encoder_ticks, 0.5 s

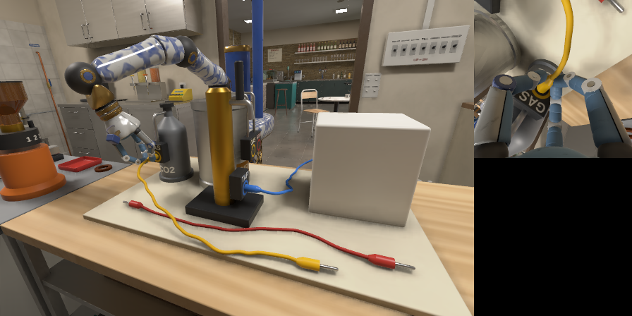R joints -10 64 -32 52 38 94 68, 597 28 897, -34 24 -91, 4 -96 -26, 7, tips 0 -18 145, 5 5 142, -4 8 142. Torso joints 520. Base. Camera 1047 530 1114, -85 -39 -34, -41 91 -4
1934,2773,1688,2636,2476,3122,2827,7,0,-18,145,5,5,142,-4,8,142,520,0,0,2048

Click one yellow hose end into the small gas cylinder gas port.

1940,2785,1691,2609,2476,3132,2831,29,0,11,126,-21,-12,116,21,-11,116,520,0,0,2048
